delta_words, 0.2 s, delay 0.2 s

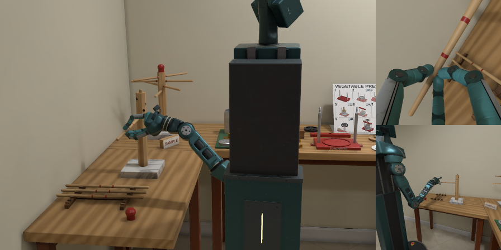R -252 509 1758, -91 34 24, 33 94 -8, 7, tips 0 -18 153, 8 4 149, -8 4 149. Base. Camera 778, -1 27 96, 100 3 0

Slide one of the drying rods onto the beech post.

R right 4 away 26 close 7t500514493i494496496m506497497
